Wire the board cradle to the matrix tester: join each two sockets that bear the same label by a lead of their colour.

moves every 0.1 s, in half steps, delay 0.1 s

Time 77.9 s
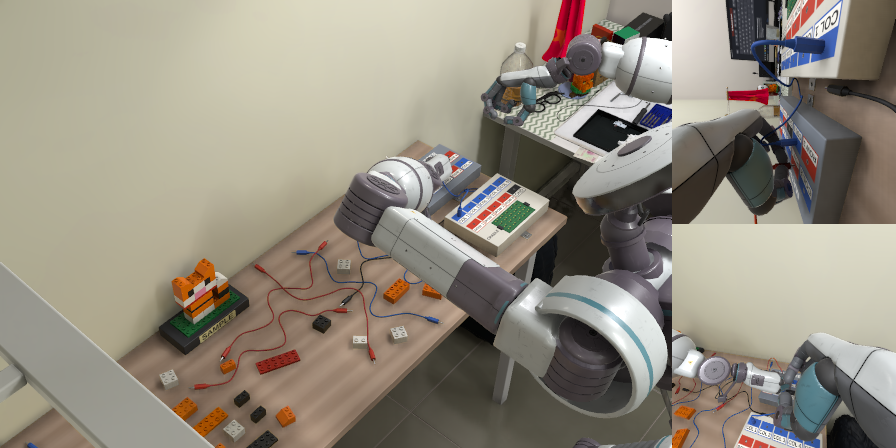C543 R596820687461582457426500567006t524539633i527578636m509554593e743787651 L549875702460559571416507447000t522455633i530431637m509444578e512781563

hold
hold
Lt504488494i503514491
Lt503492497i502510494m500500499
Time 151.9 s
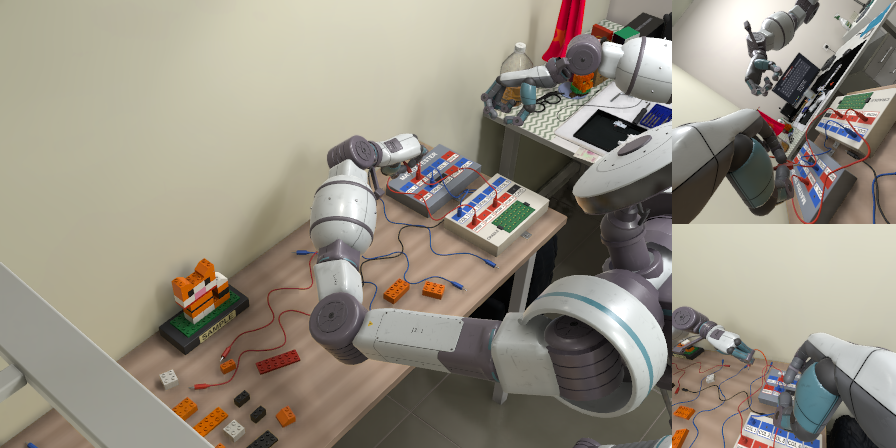C543 R596820687461582457426500567006t524539633i526577635m509554592e743787651 L540847678517582555416541464000t525457633i527432636m509444579e500833532

L525488515526522517500t500493497i501507496
L523494517526520517500t500494498i501506497m500500499
L523504517526520517500t500493497i501507496
L523508517526522517500t500494497i501506496
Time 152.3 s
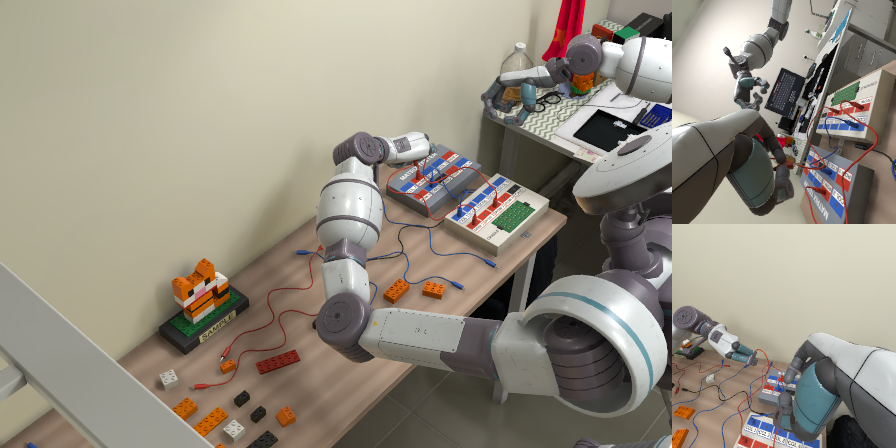C543 R596820687461582457426500567006t524539633i526577635m509554592e743787651 L545845682516573567407535485000t524457634i527432636m509444578e504837536

L522516515526522517500t500495498i501505497
L520520517527520516500t500496498e520522514
L516528512527520516500
L514534509526520517500t500494497i501506496
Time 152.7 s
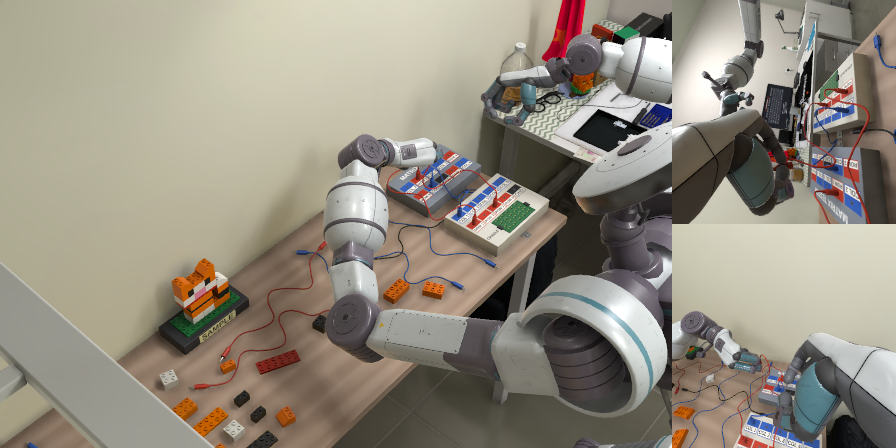C543 R596820687461582457426500567006t524539633i526577635m509554592e743787651 L550849685520560577403524506000t524457633i527432636m509444578e509842539

L510538508523518517500t500496498i501505497
L505544506520516514500
L504552504514512509500
L503556503508506506500e516522499
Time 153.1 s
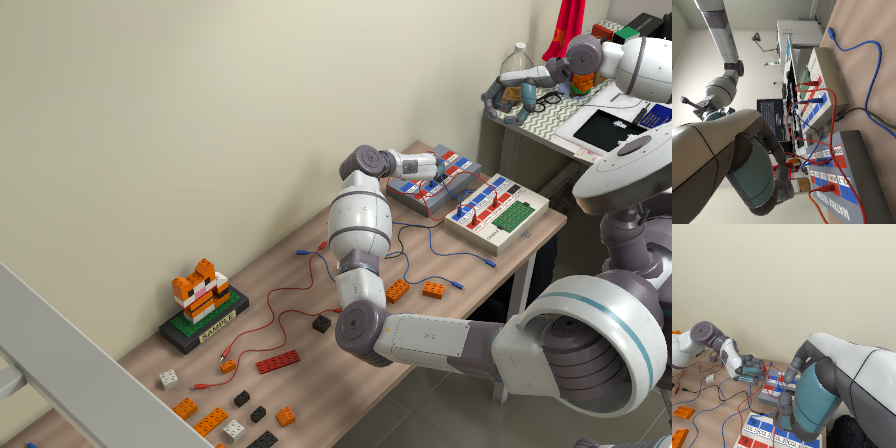C543 R596820687461582458426500567006t524539633i526577635m509554592e743787651 L552858687524551583403513520000t524457633i527432636m509444578e514848540

L500556500m500500501e510518496
L499548499e510516496
L500538500500500500500e509514498
L500524500
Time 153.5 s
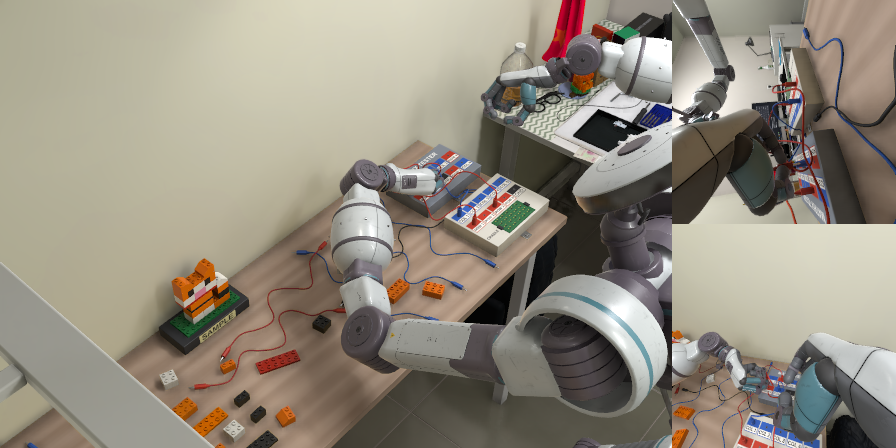C543 R596820687461582458426500567006t524539633i526577635m509554592e743787651 L552868687524549583403511521000t524457633i527432636m509444579e516852540

L500514500
L500506500
L500502500
hold
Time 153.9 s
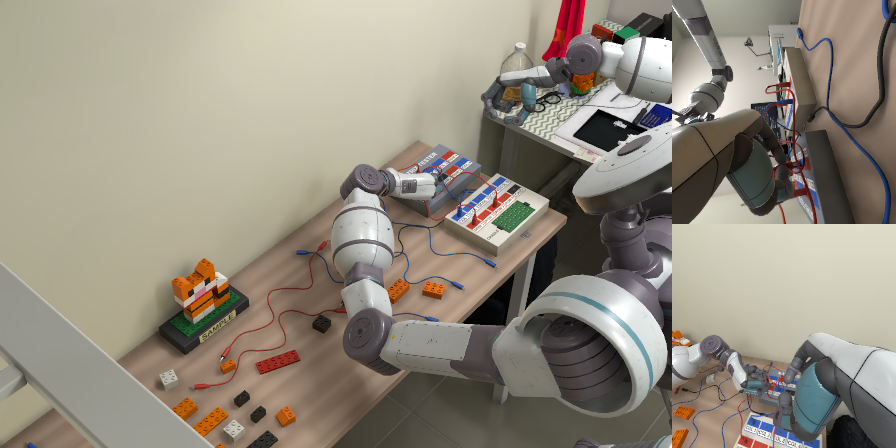C543 R596820687461582457426500567006t524539633i526577635m509554592e743787651 L552870687524549583403511521000t524457633i527432636m509444579e517852540

hold
L495502494503500500500
L488504489507500502500
L488508489507500502500
L492510491507500502500
L497510497
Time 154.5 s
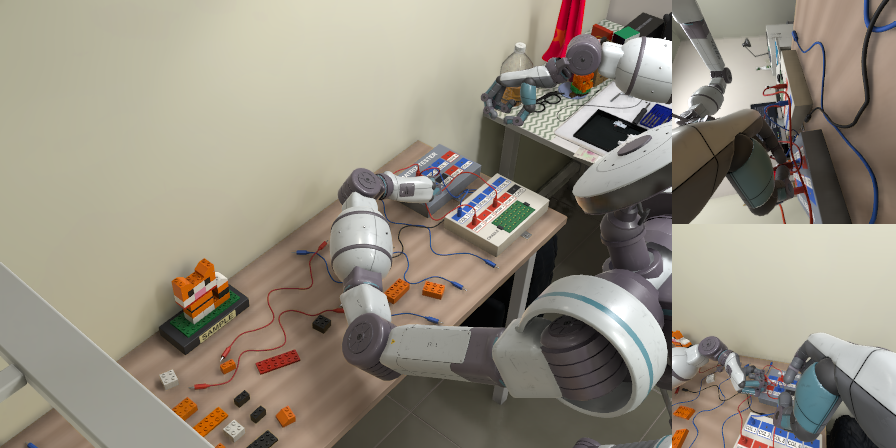C543 R596820687461582457426500567006t524539633i526577635m509554592e743787651 L550871685524546585403509522000t524457633i527432636m509444579e516855536

L503508503
L511502509
L518502511
L519500512
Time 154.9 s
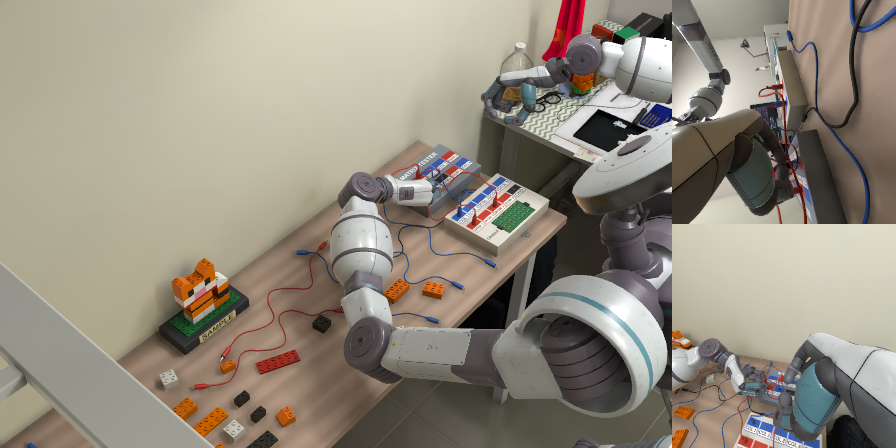C543 R596820687461582457426500567006t524539633i526577635m509554592e743787651 L551872686524545586403509522000t524457633i527432636m509444579e518855538

L518500514
L516500512
L516500512
hold
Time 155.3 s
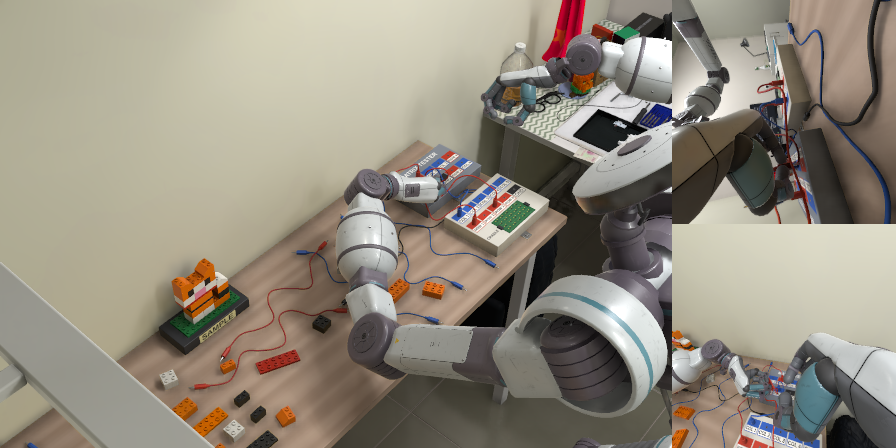C543 R596820687461582457426500567006t524539633i526577635m509554592e743787651 L555872688524545586403509522000t524457633i527432636m509444579e520856540

hold
L492500494
L486500491
L482498486e486496488
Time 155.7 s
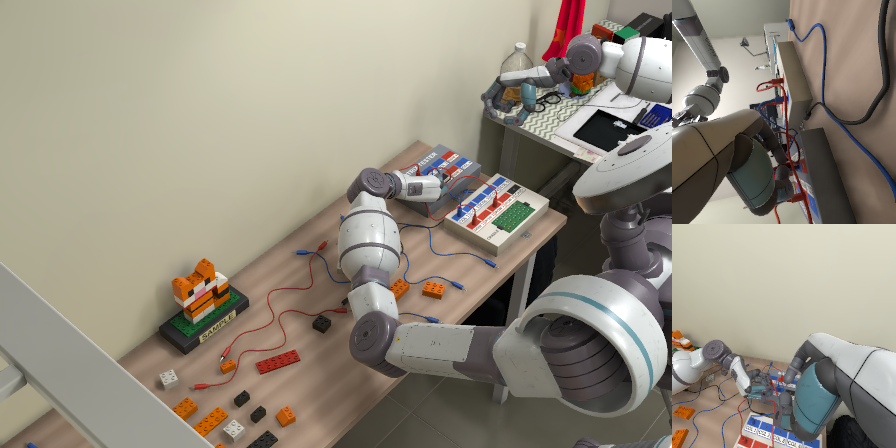C543 R596820687461582457426500567006t524539633i526577635m509554592e743787651 L554872688523545586403509522000t524457633i527432636m509444579e519856539

L484496488
L488494489
L493494495
L497496497
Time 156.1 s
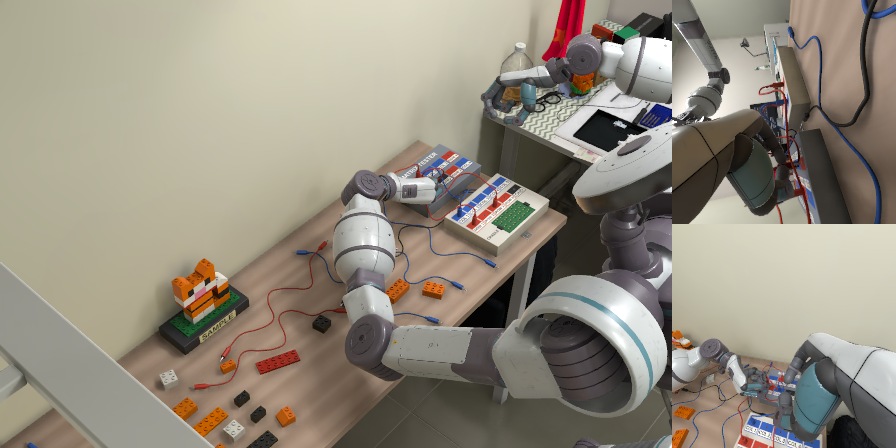C543 R596820687461582457426500567006t524539633i526577635m509554592e743787651 L551871686523545586403509522000t524457633i527432636m509444579e517855537

hold
hold
hold
L500494500
L501490501
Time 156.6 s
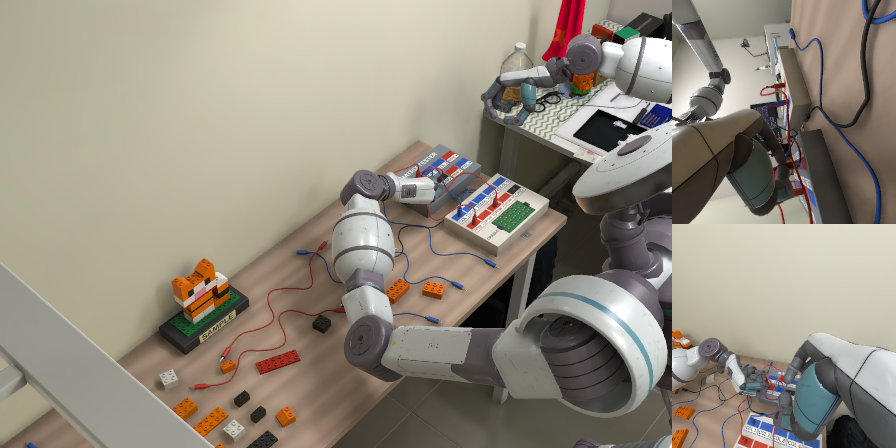C543 R596820687461582457426500567006t524539633i526577635m509554592e743787651 L551871686523545586403509522000t524457633i527432636m509444579e517855537

L505490506
L510494508
L514500509
L512506508
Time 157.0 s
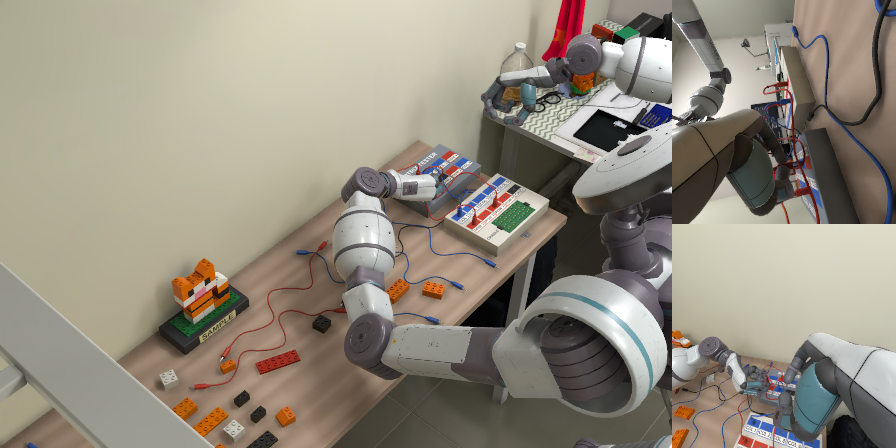C543 R596820687461582457426500567006t524539633i526577635m509554592e743787651 L553869687524545586403509522000t524457633i527432636m509444579e518854539

L507512505
L500514500
L493510493
L489504488
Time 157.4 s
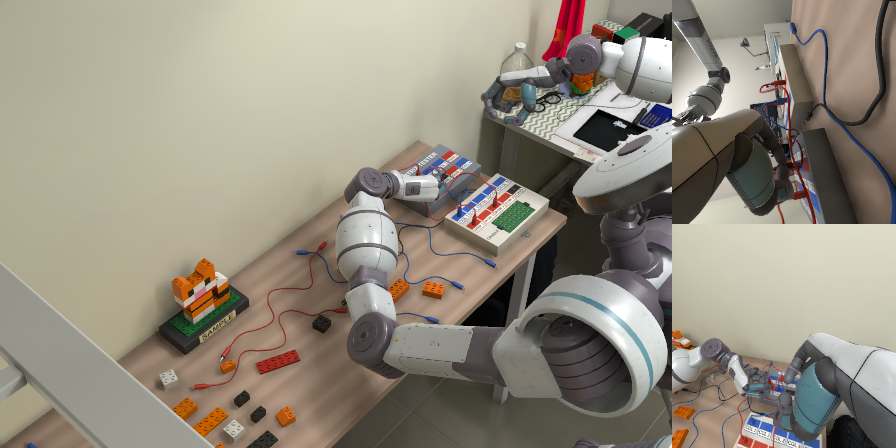C543 R596820687461582457426500567006t524539633i526577635m509554592e743787651 L554872688524545586403509522000t524457633i527432636m509444579e519856539

L485500484
L485500481e487498482
L484500482e487498482
L485500484e489500485
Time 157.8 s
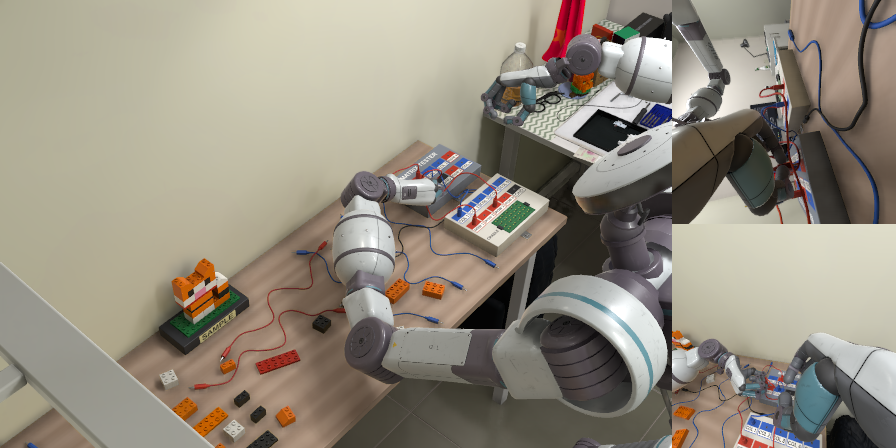C543 R596820687461582457426500567006t524539633i526577635m509554592e743787651 L551872684523545586403509522000t524457633i527432636m509444579e516855535

L488502484e492504485
L487500485e491502487
hold
L499500501
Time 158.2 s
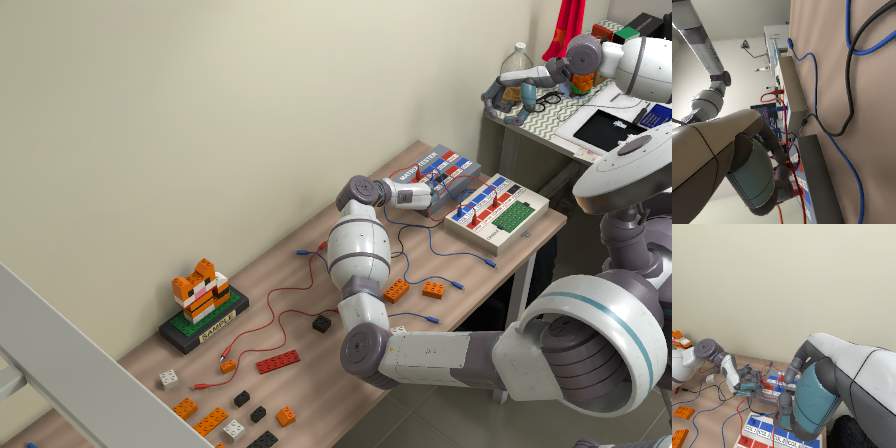C543 R596821687461582457426500567006t524539633i526577635m509554592e743787651 L548872681523545586403509522000t524457633i527432636m509444579e515856532

L507500510
L510500518
L512498519
L510498518
